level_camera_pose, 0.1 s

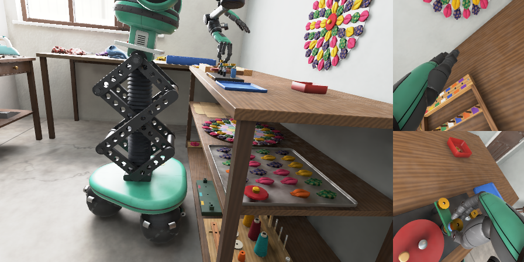R 140 21 1261, 0 100 1, 66 1 -75, 18, tips 11 30 124, 25 61 125, 6 66 125, -10 40 61, -21 40 55. L 213 -137 1573, 0 100 0, -100 0 -7, 29, tips 56 -104 74, 27 -143 97, 5 -153 102, -18 -145 97, -39 -121 88. Base. Camera 916, 3 31 95, 100 -9 0
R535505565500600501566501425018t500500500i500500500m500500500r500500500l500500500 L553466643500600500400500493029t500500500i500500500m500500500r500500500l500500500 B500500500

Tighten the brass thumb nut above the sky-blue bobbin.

R535506565500600501550501413018t502500500i499502500m500500499r500500502l500499501 L553466643500600500400500493030i500499500l500498497
